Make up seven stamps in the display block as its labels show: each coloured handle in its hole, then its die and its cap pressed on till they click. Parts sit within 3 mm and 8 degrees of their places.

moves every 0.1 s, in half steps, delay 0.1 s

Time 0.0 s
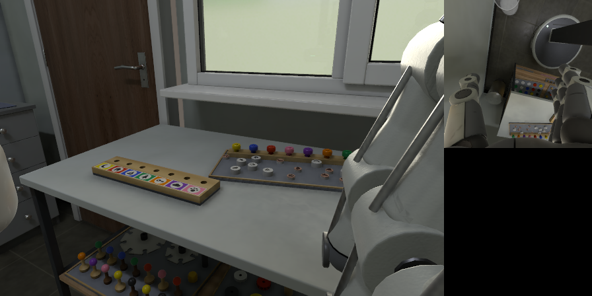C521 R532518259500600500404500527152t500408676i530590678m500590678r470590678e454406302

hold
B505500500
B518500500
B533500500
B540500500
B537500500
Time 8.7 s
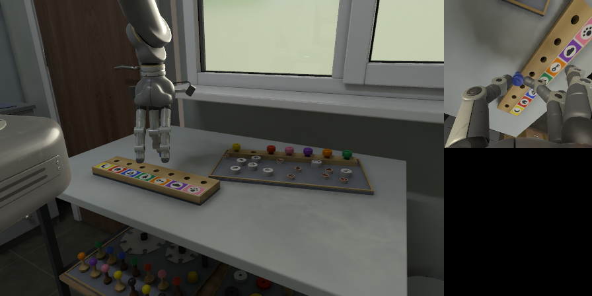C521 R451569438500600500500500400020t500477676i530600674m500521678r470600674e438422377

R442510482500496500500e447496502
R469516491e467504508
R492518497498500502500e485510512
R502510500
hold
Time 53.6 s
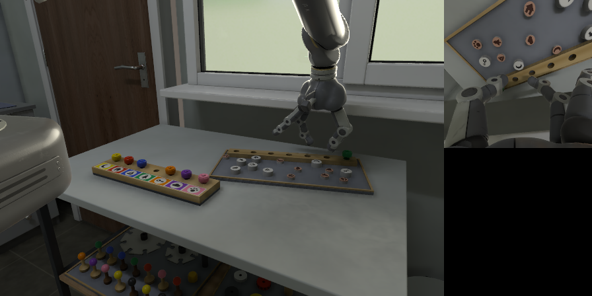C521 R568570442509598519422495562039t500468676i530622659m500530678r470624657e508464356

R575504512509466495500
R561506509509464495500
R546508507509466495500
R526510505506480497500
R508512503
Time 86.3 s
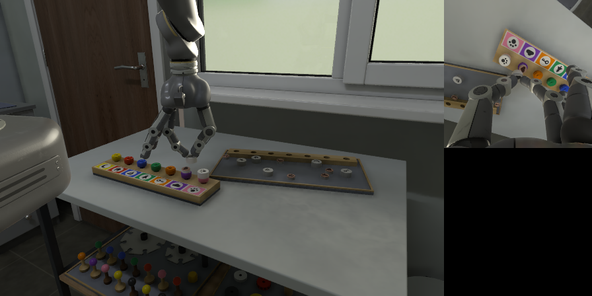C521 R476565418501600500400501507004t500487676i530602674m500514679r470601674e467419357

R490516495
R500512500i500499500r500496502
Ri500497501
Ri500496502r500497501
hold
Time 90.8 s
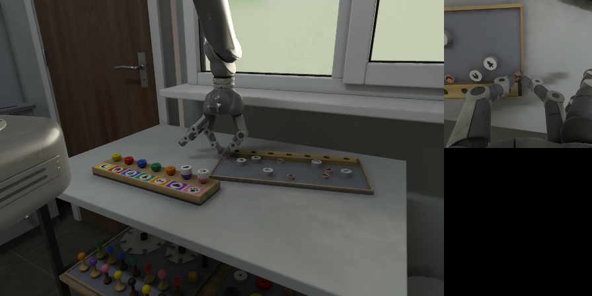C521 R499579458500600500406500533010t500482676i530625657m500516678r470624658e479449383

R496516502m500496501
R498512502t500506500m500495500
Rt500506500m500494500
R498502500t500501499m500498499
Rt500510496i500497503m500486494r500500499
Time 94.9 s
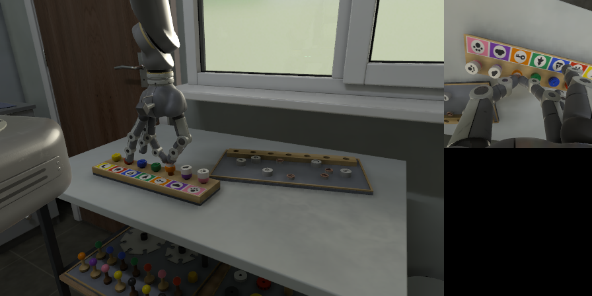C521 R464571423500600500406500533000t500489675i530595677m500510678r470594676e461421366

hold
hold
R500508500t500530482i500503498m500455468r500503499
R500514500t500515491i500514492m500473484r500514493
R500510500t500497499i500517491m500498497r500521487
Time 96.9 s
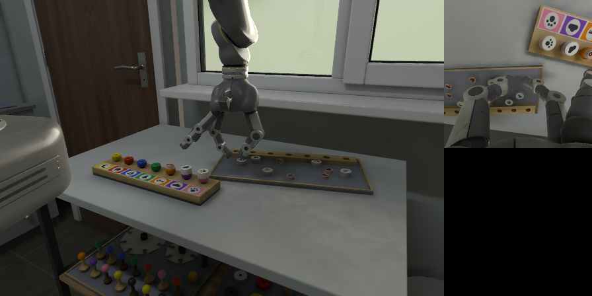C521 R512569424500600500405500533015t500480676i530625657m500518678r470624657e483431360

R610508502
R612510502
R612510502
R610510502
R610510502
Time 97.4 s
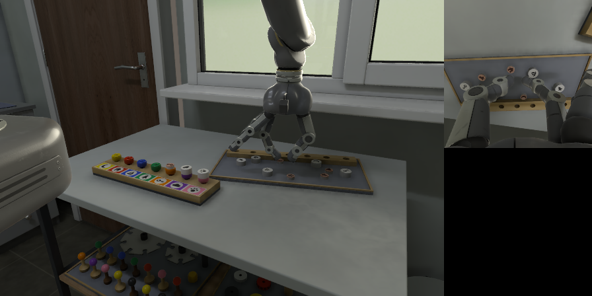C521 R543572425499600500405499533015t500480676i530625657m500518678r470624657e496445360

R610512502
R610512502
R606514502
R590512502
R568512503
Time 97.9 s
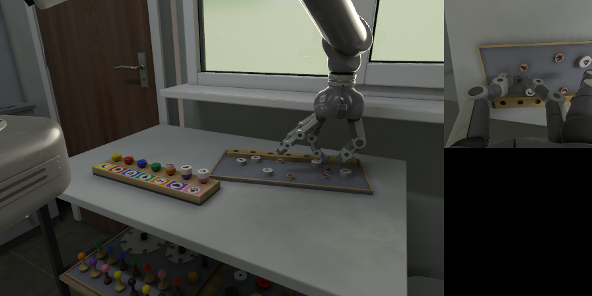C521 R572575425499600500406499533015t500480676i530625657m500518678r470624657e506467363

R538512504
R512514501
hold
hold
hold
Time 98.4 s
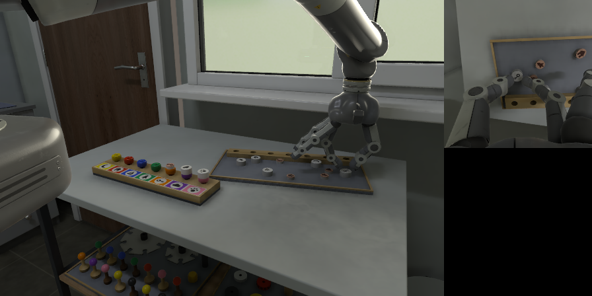C521 R577578425500600500406500533015t500480676i530625657m500518678r470624657e507474364

R498508502t500504500m500496500
R498514502
R498512500t500504500
R500504500t500504500m500496500
Rt500504500m500496500
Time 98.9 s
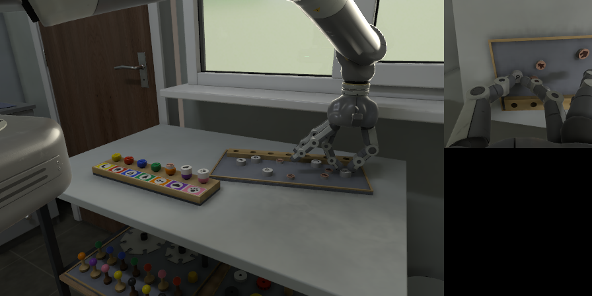C521 R576580425500600500406500533006t500484675i530625657m500514678r470624657e507474364

R500500500t500504500
R500488500t500499500m500499500
R496476500t500512495i500497503m500481491r500498502
R472470499t500524487i500493506m500463478r500496504
R444472500t500533480i500493506m500452466r500493506e486432480
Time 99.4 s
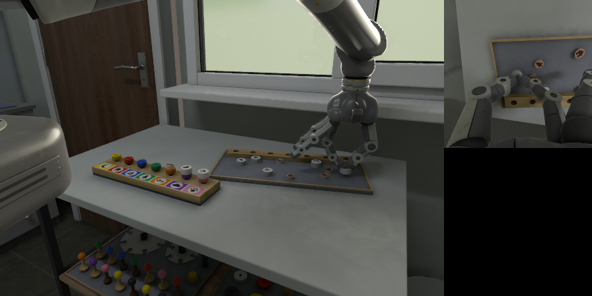C521 R574576425500600500406500533004t500485676i530622659m500512678r470623658e506469363

R418476499i500492506r500492506
R400478497i500492506r500492506
R390478498i500492506r500492506
R387480500i500492505r500492505
R388486498i500492505r500492505
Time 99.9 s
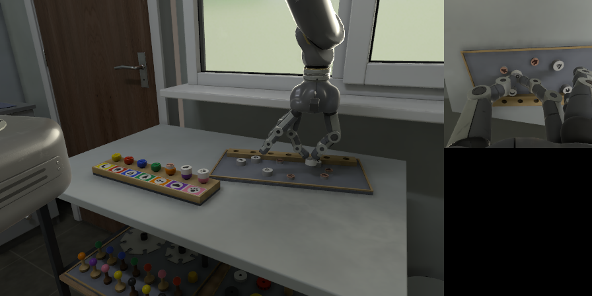C521 R550570425501600500406501533004t500485676i530611668m500512678r470612666e499450359

R388488496i500493504r500492505
R390488496i500492504r500492505
R390488498r500492505
R389490500i500494503r500491504
R387490500i500494503
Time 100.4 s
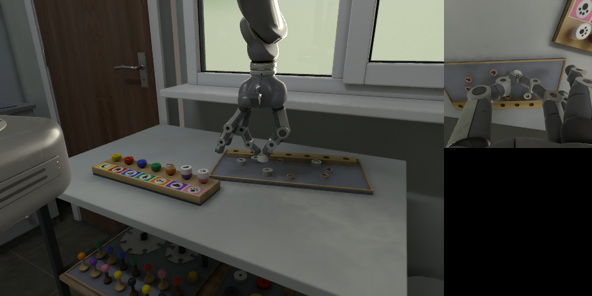C521 R516567424501600500406501533004t500485676i530599674m500512678r470599675e484431358

R388492498
R390494498
R390494498
R390494498
R388496498
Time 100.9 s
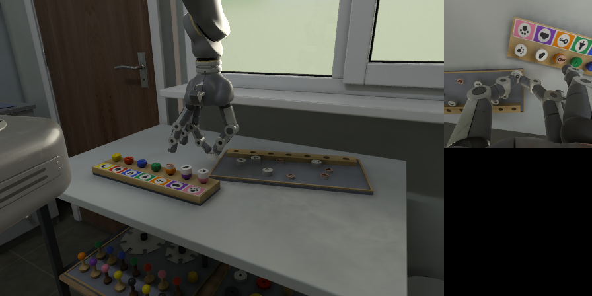C521 R485565424501600500406501533004t500485676i530595676m500512678r470595676e469422360

R392500498
R408504498
R432506499
R462512500
R488516499
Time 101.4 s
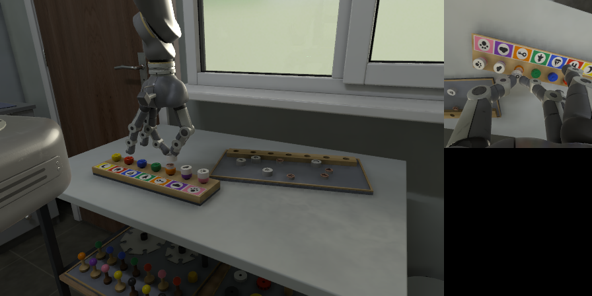C521 R463566423501600500406501533004t500485676i530595676m500512678r470595676e460419363

R500512500
R502504500
hold
hold
R500504500
R500510500
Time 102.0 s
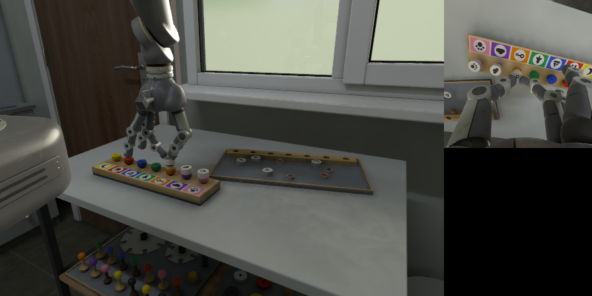C521 R463568423500600500406500533004t500485676i530595676m500512678r470595676e461420364

R500518500
R502526500
R502534500
R500534500
R498536496
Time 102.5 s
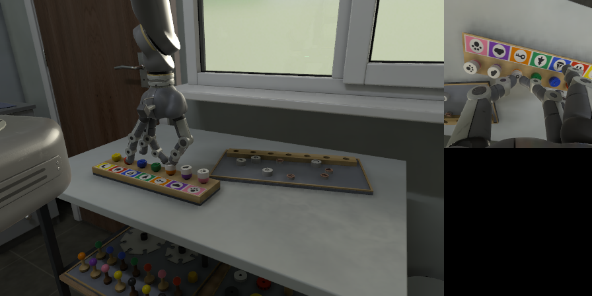C521 R464572424500600501406500533004t500485675i530595676m500513678r470595676e462422367

R498532496
R498510496
R500488496
R500484498
R498488498
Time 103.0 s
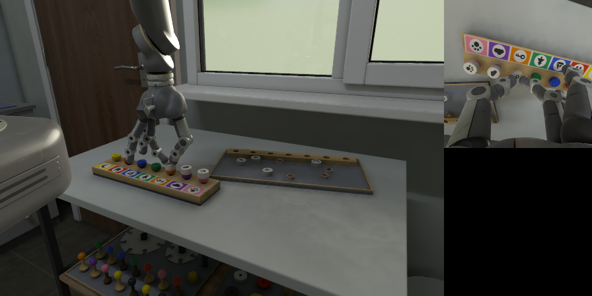C521 R464571423500600500405500533004t500485675i530595676m500512678r470595676e461421365

hold
hold
hold
R500506500t500532482m500453467
R500514500t500525487i500507496m500463477r500508497
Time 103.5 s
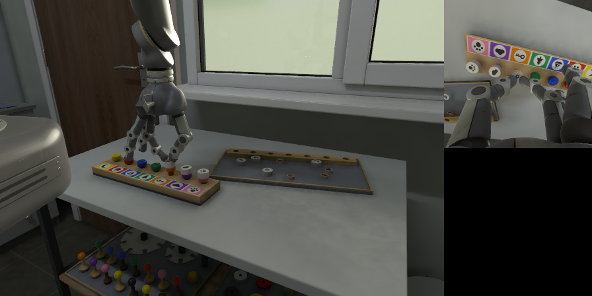C521 R463570423500600500406500533004t500485675i530595676m500512678r470595676e461421366

Rt500510496i500517491m500484492r500516491
Rt500499500i500522487m500501499r500522487
Rt500497501i500519487m500504500
R500496500t500497501i500512490r500513490
R500484500t500497501i500509492m500504501r500509493
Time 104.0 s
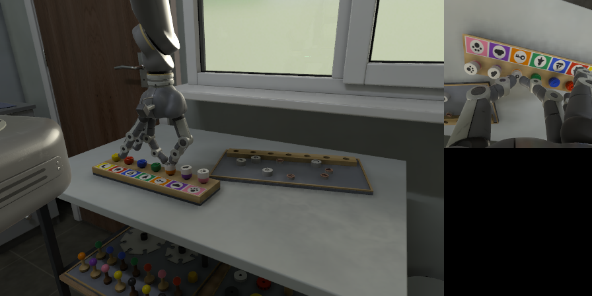C521 R463571423500600500406500533007t500484675i530618663m500514677r470617663e461421366

R504472500i500506495m500501500
R526478499
R554490500
R582500501
R603502499
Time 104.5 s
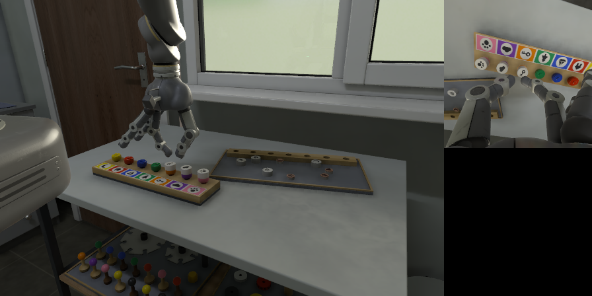C521 R471567423500600500405500533010t500482676i530625656m500516678r470625657e465421362

R611506498
R611510498
R611510500
R611510500
R611510498
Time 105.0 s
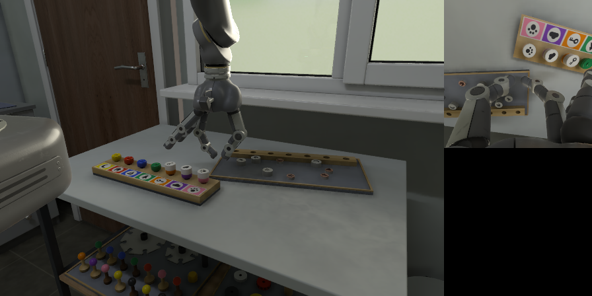C521 R502569423500600500405500533010t500482676i530625657m500516678r470625657e480429360

R609512498
R609514500
R609514500
R611514498
R609514498
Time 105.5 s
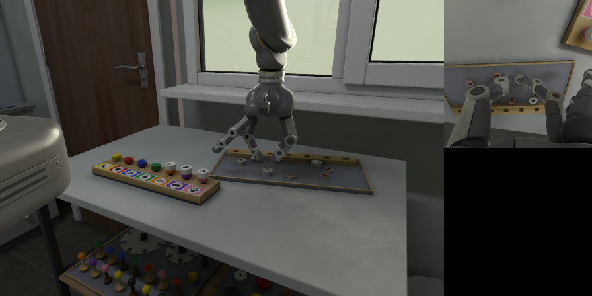C521 R529572423499600500405500533010t500482676i530625657m500516678r470625657e491439359

R609516500
R605516499
R587516499
R564514501
R534514500
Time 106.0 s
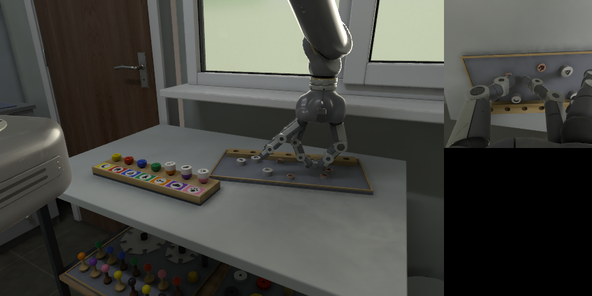C521 R559577422499600500406499533010t500482676i530625657m500516678r470625657e504458360

R510514499
hold
hold
hold
R500500500
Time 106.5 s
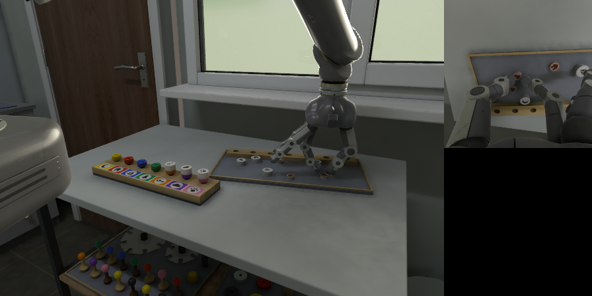C521 R562579422500600500406500533010t500482676i530625657m500516678r470625657e504459360

R500502500t500505500m500497501
R498510502m500496501
R498516502t500506500m500495500
R498512502t500506500m500494500
Rt500501499m500498499
Rt500510496i500497503m500484493r500499501
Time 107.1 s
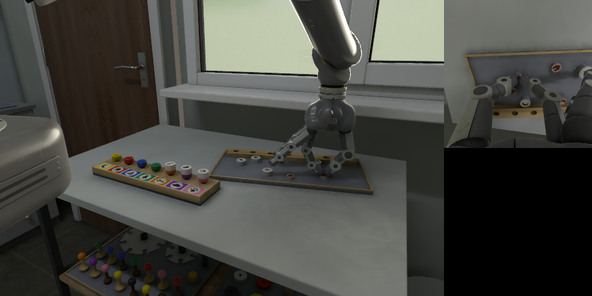C521 R562581423500600500406500533000t500488676i530625657m500511679r470625657e505461361

Rt500523488i500493506m500466480r500495504
Rt500533480i500493506m500452465r500492507
R500500500i500492506m500451464r500492506
R498488500i500492506r500492506
R494478499i500492506r500492506
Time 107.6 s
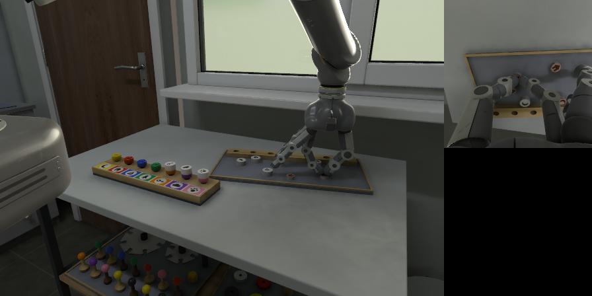C521 R562581423500600500406500533000t500489676i530618663m500510678r470618663e505461361

R474476501t500534479i500492505r500492505
R449482504i500492505r500492505e485462492
R421482507i500492505r500493504
R401482505i500492505r500492504
R391482506
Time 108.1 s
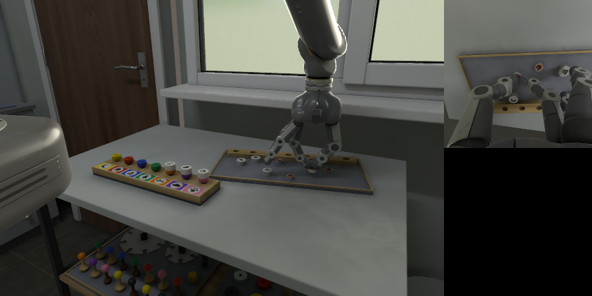C521 R549575424500600500406500533000t500489676i530604672m500510678r470605672e498448359

R390482508i500496502r500494503
R393482506r500494503
R391484506
R391484506i500498501
R392486508
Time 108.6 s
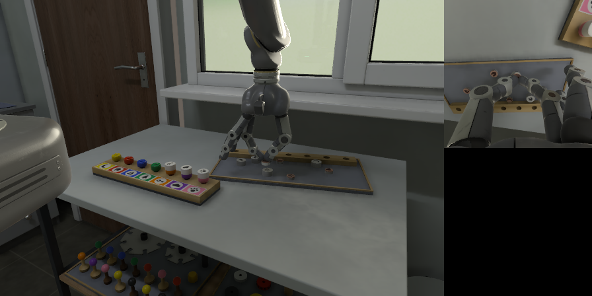C521 R521571425501600500406501533000t500489676i530599675m500510678r470596676e487436360

R392488508
R391488506
R391488506
R393490506
R392492508
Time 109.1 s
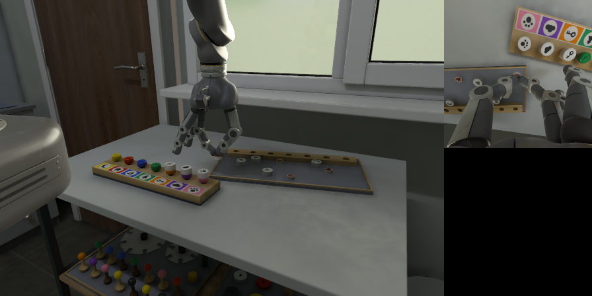C521 R491568427501600500406500533000t500489676i530598676m500510678r470595676e473426362

R390494508
R391498506
R395504507
R413510506
R437514503
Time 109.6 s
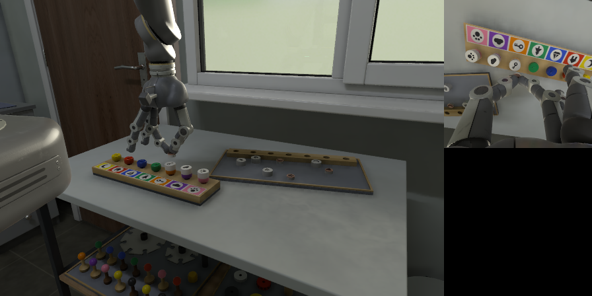C521 R459567429501600500406501533000t500489676i530598676m500510678r470595676e458421368

R468516502
R492518499
R500512500
R502504500
hold
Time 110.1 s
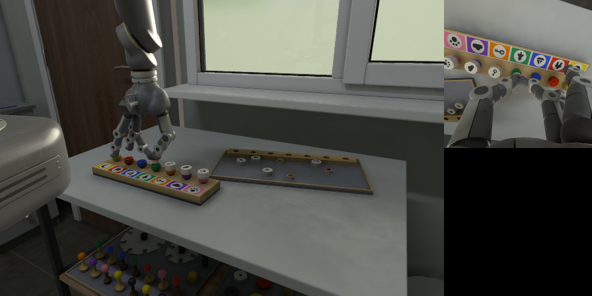C521 R452571430500600500406500533000t500489676i530598676m500510678r470595676e457422371

hold
R502500498
R502504496
R502512498
R500520498
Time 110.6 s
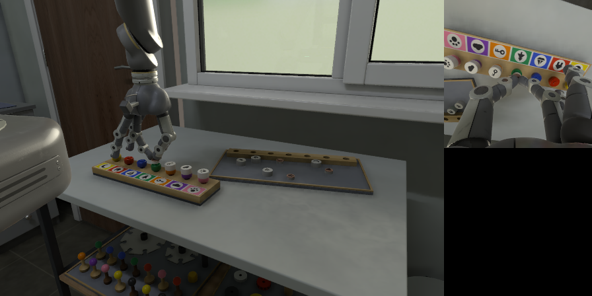C521 R453571429500600500406500533000t500489676i530598676m500510678r470595676e457422371

R500526500
R500536498
R500538500
R500534500
R498512498
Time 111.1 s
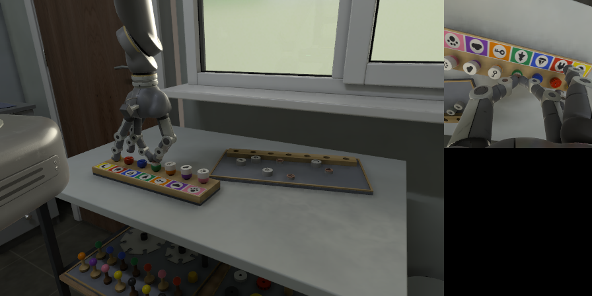C521 R453573429501600501406500533000t500489675i530598676m500510678r470595676e457423372

R498490498
R500484498
R500488498
hold
hold
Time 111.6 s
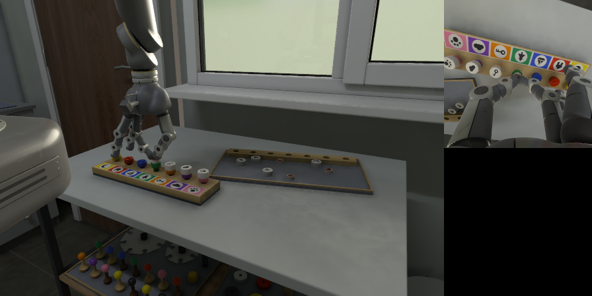C521 R453571429500600500405500533000t500489675i530598676m500510678r470595676e457422370

hold
R500506500t500533480m500452464
R500514500t500524487i500506496m500463476r500507496
Rt500506496i500519488m500487492r500517491
Rt500492500i500520487m500506499r500522487
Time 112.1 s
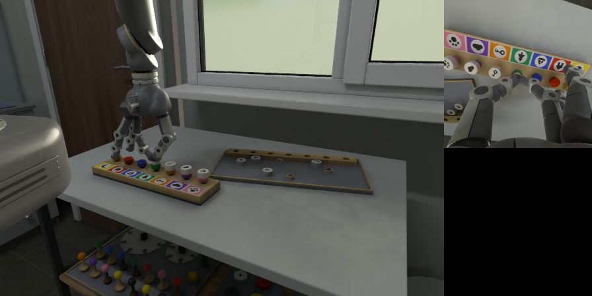C521 R453572429500600500406500533000t500489675i530600674m500510678r470598675e457423371

Rt500490501i500519487m500509500r500519487
R500496500t500490501i500512490m500511501r500512491
R500484500t500495501m500506501r500509492
R504472500
R523476507i500505496r500502498
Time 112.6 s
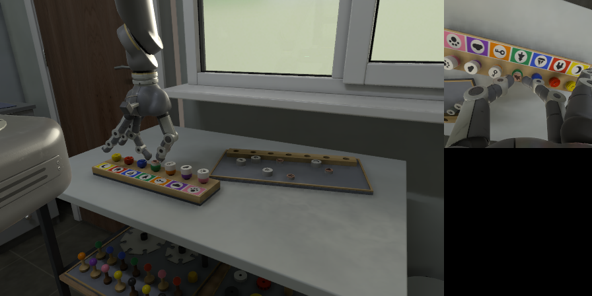C521 R453571429500600500405500533016t500479676i530621660m500519678r470623659e457422370

R549490515i500505496m500499500r500504496
R576502522
R593506528
R601510531
R603514531
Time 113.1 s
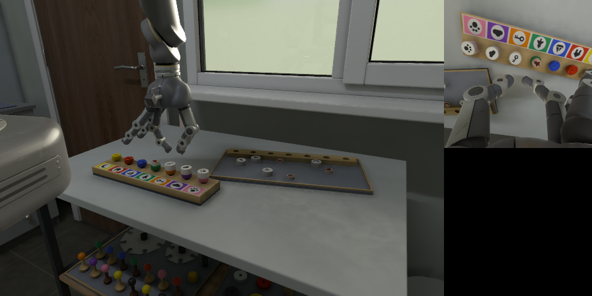C521 R468568434500600500405500533015t500479676i530624657m500518678r470622660e464425369

R603516529
R601516529
R601518529
R597520531
R580520525
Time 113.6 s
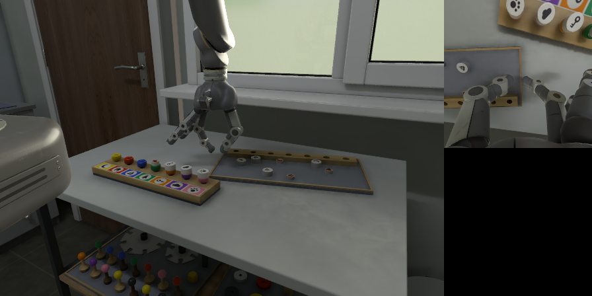C521 R500573443500600500406500533015t500479676i530625657m500518678r470622660e480440373

R558518518
R529516507
R508514501
R500508500
hold
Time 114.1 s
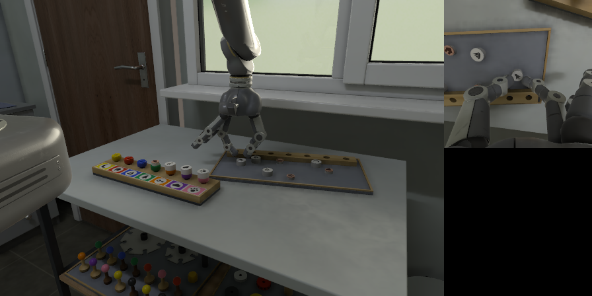C521 R510577446500600500406500533015t500479676i530625657m500518678r470622660e484445375

hold
hold
R498508502t500505500m500496501r500503497
R496516502
Rt500505500m500495500
R498504500t500505500m500494500
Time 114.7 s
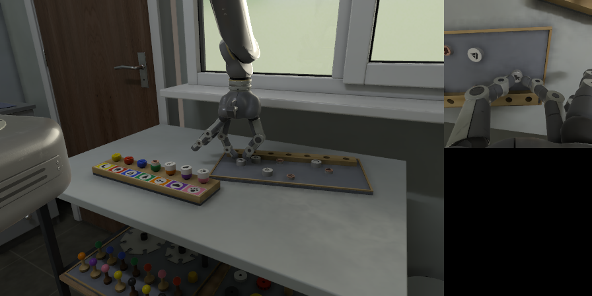C521 R510579447500600500406500533010t500482676i530625657m500516679r470621660e484446376

Rt500505500m500494500
R500500500t500505500m500494500
R500490500t500506497m500490495r500503497
R496478498t500519490i500497503m500471483r500500499
R477474491t500530482i500493506m500455468r500497503
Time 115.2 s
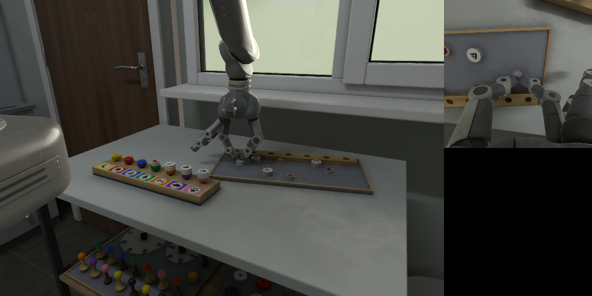C521 R510578447500600500405500533003t500485677i530625657m500512679r470620661e484445375

R453476485t500534479i500492506m500450463r500494505
R426476478i500492506r500494505
R408474474i500492506r500493505
R399474471i500492505r500494504
R399476469i500492505r500496503e458454481
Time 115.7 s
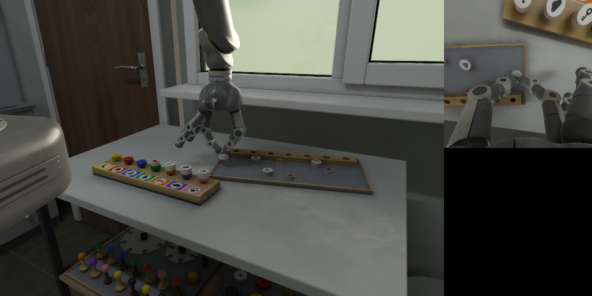C521 R494572442500600500406500533003t500485676i530614665m500512679r470612667e476435372

R399478469i500492505r500495503
R401480469i500492505
R397482471i500492505r500498501
R401486469i500493504r500497501
R418494475
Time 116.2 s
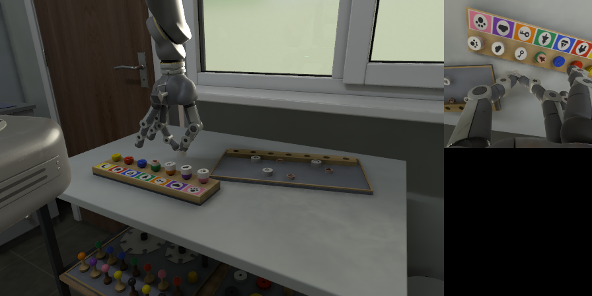C521 R463566433501600501406500533003t500485676i530601674m500512679r470605672e460421367

R440502481r500496502
R469512491r500494503
R490516497
R500512500
Ri500499500r500497501
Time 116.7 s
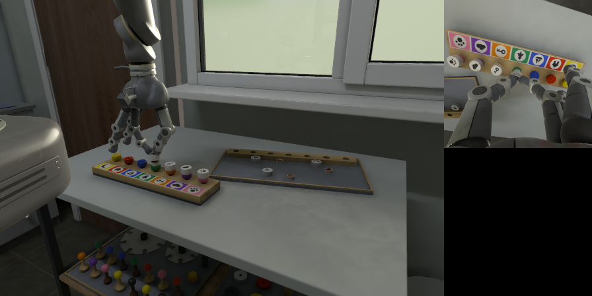C521 R452568429500600500406500533003t500485676i530598675m500512679r470598675e456421368

hold
Ri500499500r500497501
Ri500498501
R500504500
R500510500
R500520502
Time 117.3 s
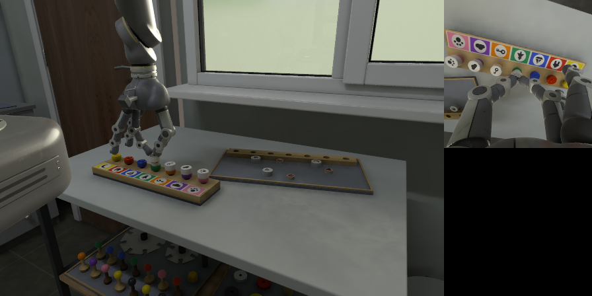C521 R452568429500600500406500533003t500485676i530595676m500512679r470595676e457421368

R500528500
R500534500
R498536498
R498540498
R500534496
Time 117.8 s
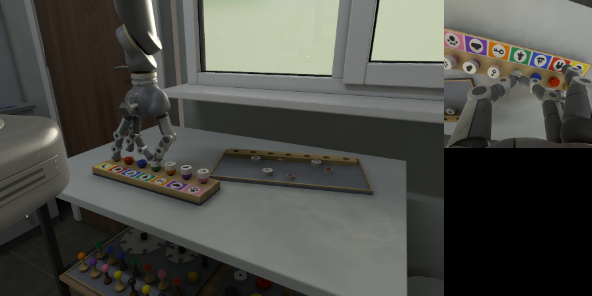C521 R452572430501600501405500533003t500485676i530595677m500512678r470594676e457423372

R500512496m500452465
R500490496
R500484496
hold
hold
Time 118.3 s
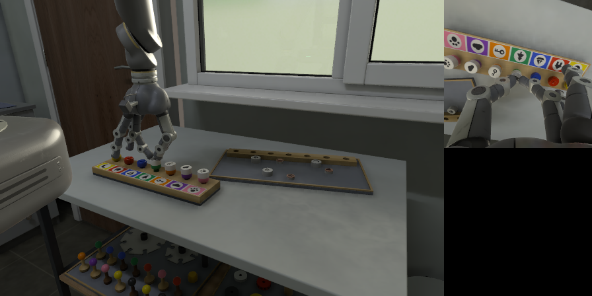C521 R452570429500600500406500533003t500484676i530595677m500511678r470594676e457422370

hold
R500508500t500532482i500503498m500455469r500503499
R500514500t500519491i500514492m500472484r500514493
R500510500t500504498i500520489m500495497r500521487
Rt500498500i500521487m500504500r500524484
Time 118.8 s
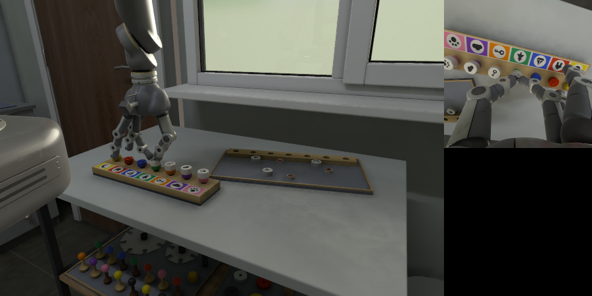C521 R452572429500600500405500533004t500484676i530603672m500511678r470602673e457423371

R500498498i500516489m500505500r500518487
R500496500t500497500i500507494m500505500
R500484500i500505496m500503500r500504496
R506472501t500499500i500504496m500501500
R532478502r500501499
